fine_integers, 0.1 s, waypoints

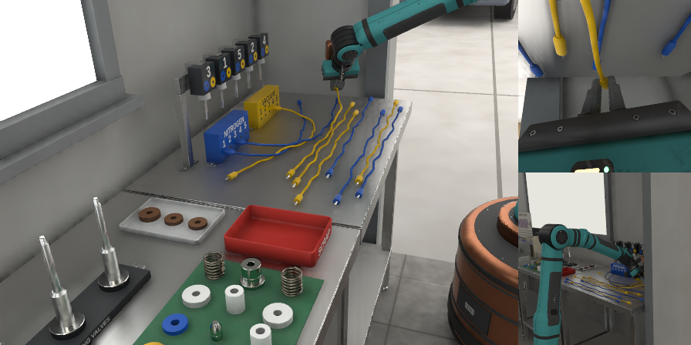R 741 58 863, 37 -53 -77, 81 58 0, 13. Camera 93 1573 1349, 49 -76 -44, -85 -52 -6
74112,5793,86319,11392,22129,-4195,1304

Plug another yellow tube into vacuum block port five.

75669,8923,86638,8254,23244,-2988,0
